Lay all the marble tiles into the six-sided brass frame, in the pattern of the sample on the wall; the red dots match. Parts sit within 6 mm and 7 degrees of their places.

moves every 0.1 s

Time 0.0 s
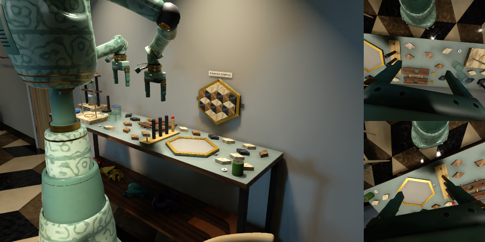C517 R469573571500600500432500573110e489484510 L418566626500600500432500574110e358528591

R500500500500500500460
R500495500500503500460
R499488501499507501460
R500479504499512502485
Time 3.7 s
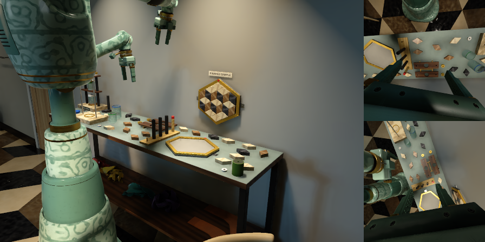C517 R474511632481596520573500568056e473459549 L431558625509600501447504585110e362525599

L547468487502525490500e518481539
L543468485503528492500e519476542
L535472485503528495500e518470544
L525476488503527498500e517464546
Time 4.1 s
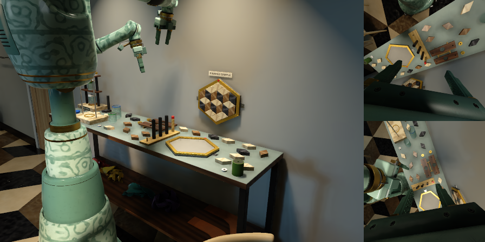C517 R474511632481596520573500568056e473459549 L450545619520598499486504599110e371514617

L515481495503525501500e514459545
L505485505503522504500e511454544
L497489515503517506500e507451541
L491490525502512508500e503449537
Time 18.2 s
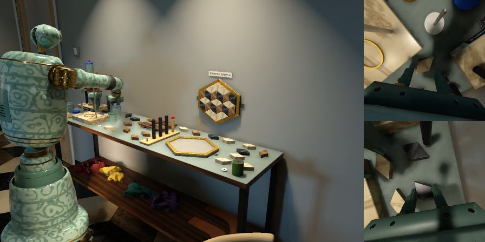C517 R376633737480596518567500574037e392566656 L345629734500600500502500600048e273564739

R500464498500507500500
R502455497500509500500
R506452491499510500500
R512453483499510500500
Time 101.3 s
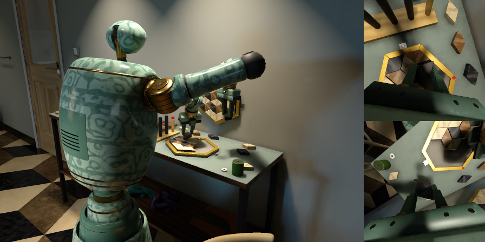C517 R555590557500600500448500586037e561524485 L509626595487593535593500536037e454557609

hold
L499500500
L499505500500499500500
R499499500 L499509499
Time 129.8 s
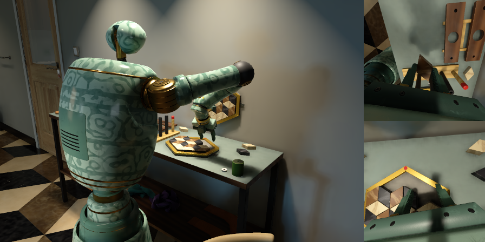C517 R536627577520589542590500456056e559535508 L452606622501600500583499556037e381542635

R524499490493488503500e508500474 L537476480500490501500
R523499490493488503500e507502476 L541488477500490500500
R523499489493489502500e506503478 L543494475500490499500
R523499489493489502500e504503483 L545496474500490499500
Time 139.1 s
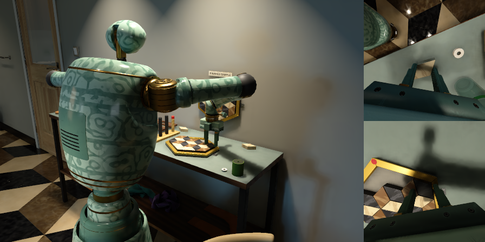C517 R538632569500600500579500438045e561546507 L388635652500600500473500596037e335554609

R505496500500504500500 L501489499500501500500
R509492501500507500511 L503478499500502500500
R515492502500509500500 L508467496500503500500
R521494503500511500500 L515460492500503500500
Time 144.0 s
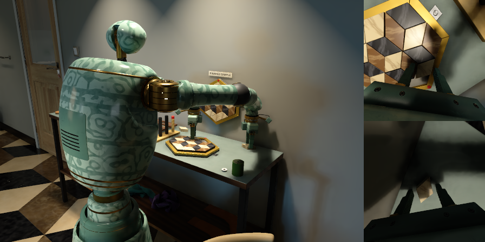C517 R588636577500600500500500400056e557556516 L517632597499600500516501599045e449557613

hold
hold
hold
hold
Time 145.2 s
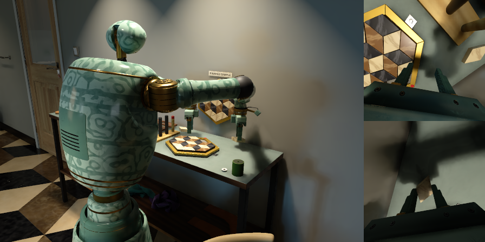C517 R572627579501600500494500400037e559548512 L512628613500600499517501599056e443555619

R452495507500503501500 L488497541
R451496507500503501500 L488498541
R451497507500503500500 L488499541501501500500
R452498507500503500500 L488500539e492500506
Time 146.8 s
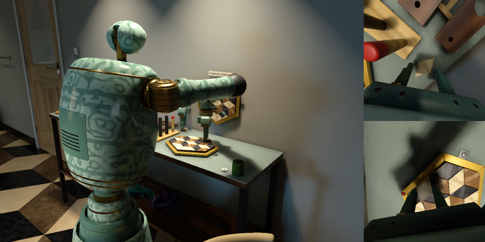C517 R533630585500600500484500401037e555548521 L503633645500600500520500598056e436561624

R498503497 L499506500
R499504499 L499504499
R499503500 L500502499
R499501499 L500501500
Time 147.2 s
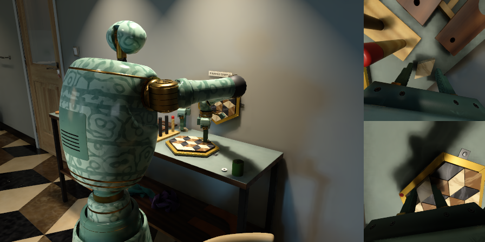C517 R532632585500600500484500401037e555549521 L503635645500600500520500598056e436562623

hold
hold
R500500500500500500510 L500499499500500500473
R500500500500500500508
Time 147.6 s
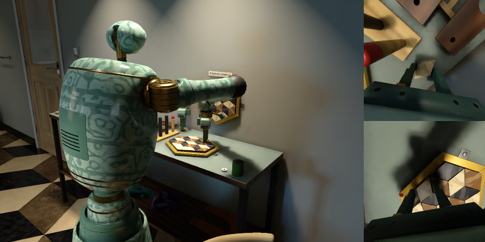C517 R532632585500600500484500401047e555549521 L503635645500600500520500598037e437562623

hold
hold
R500498499 L499498500
R502491496 L498490499
R506484492500500500509 L497481496500500500490
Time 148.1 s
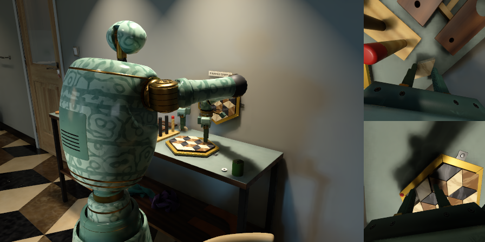C517 R533630584500600500484500401048e555548520 L503633645500600500520500598037e436561624

R513479484 L500478482500499500500
R521478476 L505480467
R526480470 L512487459500499500500e507486497
R529481467 L518492455500499500500
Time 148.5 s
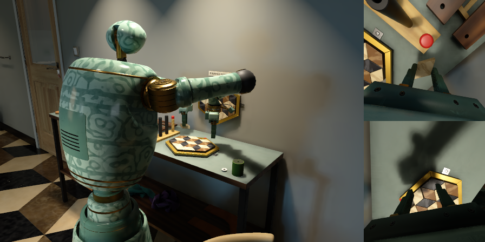C517 R542622574500600501484501401056e560542508 L506626633500600500519500598037e435555625

R529483466 L522496454
R529485466 L524498455500499500500
R530486466 L526499455
R530486466 L526499457500499500500
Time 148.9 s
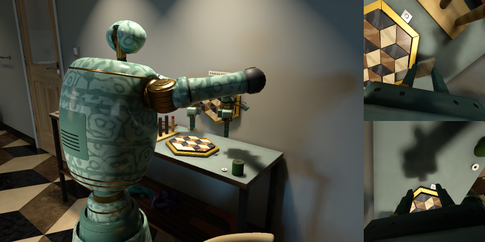C517 R557614558500600501484501401056e564538490 L518625611500600500517500598037e446554617

R528487468 L525500460
R525489471e499493470 L524501465
R520491477e498494476 L519502473500499499500
R513494484 L513503482
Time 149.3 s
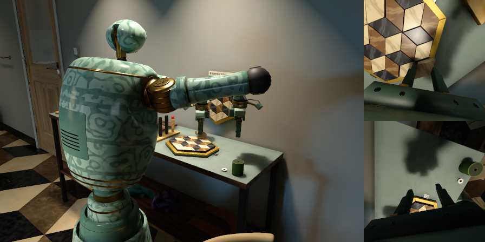C517 R567610546500600501484501401056e564536477 L528626597500600500516500599037e456556605

R506497492 L506502491
hold
hold
hold
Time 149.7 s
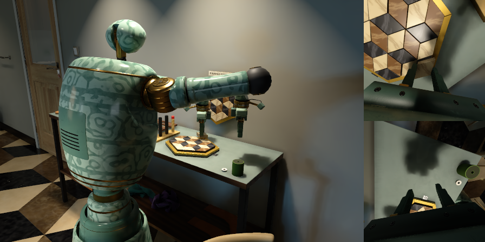C517 R568609545500600500484500401056e564536475 L529627596500600500516500599037e458556603

L500504499
L500510499
L498509498
L497505497
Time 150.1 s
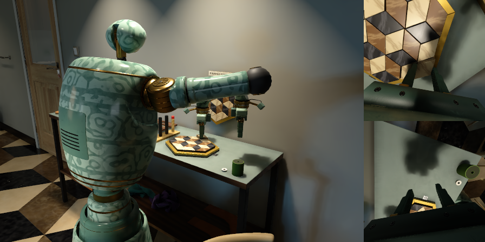C517 R568609545500600500484500401056e564536475 L528630595500600500516499599037e458558602

L497503498
L498504499
L499503500
L500501500500500500510
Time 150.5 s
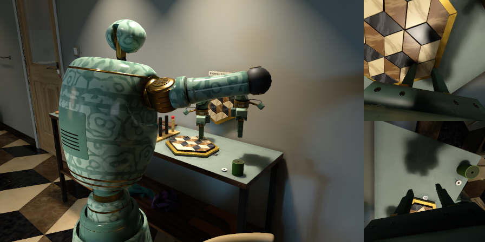C517 R568609545500600500484500401056e564536475 L528632595500600500516500599038e458559603

L500500500500500500508
hold
hold
L499498499
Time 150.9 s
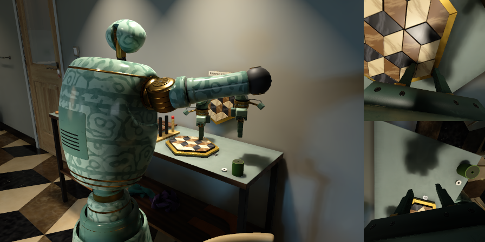C517 R568609545500600500484500401056e564536475 L528632595500600500516500599045e458559602

L499490499
L498480498500500500511
L494469495e495476511
L489461492
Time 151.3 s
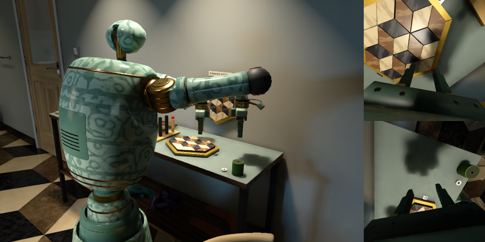C517 R568609545500600500484500401056e564536475 L526622593501600501516499599045e456553605

L485457489
L482456487
L480460486
L481465486
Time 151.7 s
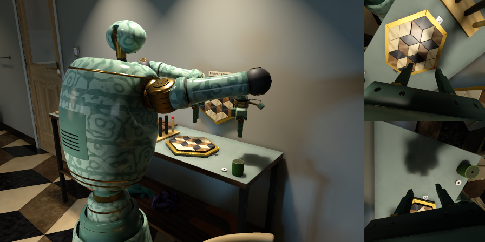C517 R568609545500600500484500401056e564537475 L519603588501600501516499599056e451540611

L485472488
L489480491
L494490496
L498497499
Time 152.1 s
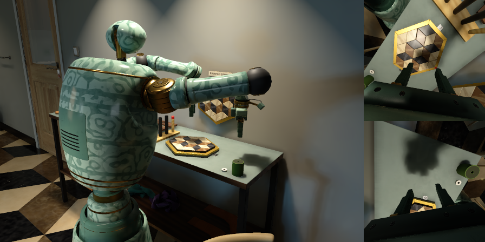C517 R568609545500600500484500401056e564537475 L515596585501600500516499599056e448533612

hold
hold
hold
hold
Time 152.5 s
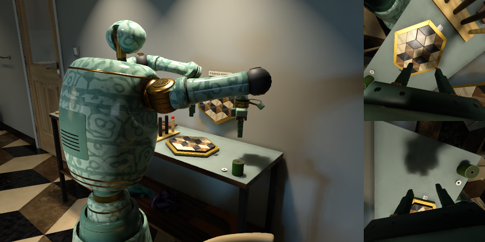C517 R568609545500600500484500401056e564537475 L515596585500600500516500599056e448533612

hold
hold
hold
hold
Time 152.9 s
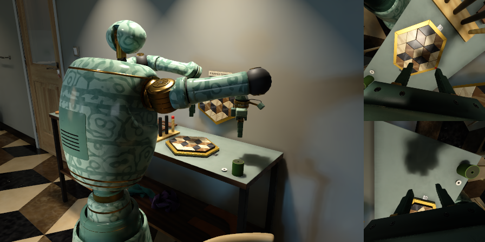C517 R568609545500600500484500401056e564537475 L515596585500600500516500599056e448533612

done
